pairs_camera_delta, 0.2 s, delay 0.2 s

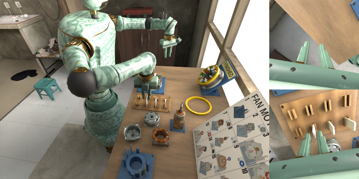R 62 38 756, 7 76 64, 98 8 -20, 17. L 235 -247 1032, 7 76 64, -92 30 -25, 24. Base. Camera 593, -7 -76 -64

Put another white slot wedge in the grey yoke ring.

R: position x=+0 y=+4 z=+3 rotation rx=-0.2 ry=+0.0 rz=-0.1 | L: position x=+0 y=+0 z=+0 | base forward=+0 left=+0 turn_left=+0.0
